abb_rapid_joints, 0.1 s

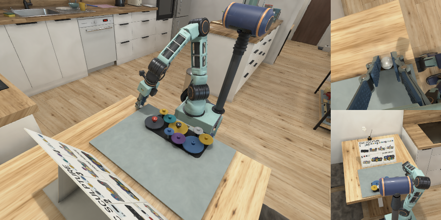R joints -50 -18 -63 126 137 -65 101, 314 -230 788, -2 -38 -92, -100 6 -1, 27. Torso joints 55. Base. Camera 931 282 1372, -69 -38 -61, -54 84 9
MoveAbsJ [-50.1,-17.5,-63.2,126.4,137.3,-64.5,101.2], vmax, fine, tool0;
g_MoveTo 26.7;
Set_torso [54.6];
Set_base [0.0,0.0,0.0];

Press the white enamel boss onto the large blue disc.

MoveAbsJ [-49.5,-20.5,-59.9,123.2,137.1,-70.6,100.6], vmax, fine, tool0;
g_MoveTo 0.0;
